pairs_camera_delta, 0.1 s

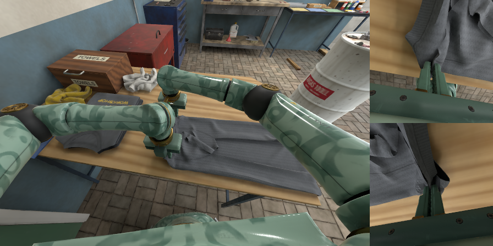R -46 -44 593, 4 52 85, -98 -13 12, 3. L -65 119 466, 3 63 78, 99 11 -13, 6. Base. Head -5 52. Camera 1300, 0 -61 -79

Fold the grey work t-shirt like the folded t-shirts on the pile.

R: position x=+17 y=-11 z=-18 rotation rx=-0.5 ry=-1.6 rz=+1.3 grip=-1 | L: position x=+15 y=-11 z=-17 rotation rx=+0.1 ry=-1.1 rz=+0.9 grip=+1 | base forward=+0 left=+0 turn_left=+0.0
